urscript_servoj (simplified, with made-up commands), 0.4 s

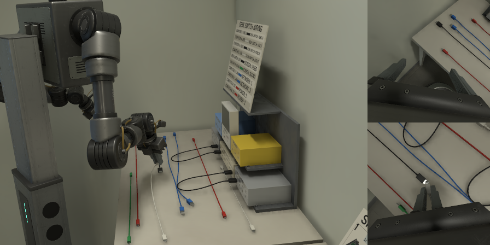R joints -16 20 -35 120 4 -71 14, 319 -148 869, 39 16 -91, 38 -93 0, 12. L joints -29 40 -21 130 10 -57 36, 333 321 929, 62 0 -79, 0 -100 0, 110. Torso joints 927. Base. Camera -509 -1403 1486, 58 76 -29, 78 -62 -5
right: servoj([-0.2830, 0.3524, -0.6107, 2.1005, 0.0730, -1.2465, 0.2484])
right: rq_move(227)
left: servoj([-0.5030, 0.6998, -0.3729, 2.2720, 0.1786, -0.9978, 0.6210])
left: rq_move(0)
set_torso([0.927])
set_base([0.000, 0.000, 0.0000])

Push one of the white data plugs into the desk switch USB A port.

right: servoj([0.0342, 0.4300, -1.0398, 2.0189, 0.7603, -1.3814, 0.2761])
right: rq_move(255)
left: servoj([-0.5033, 0.7010, -0.3728, 2.2715, 0.1775, -0.9966, 0.6233])
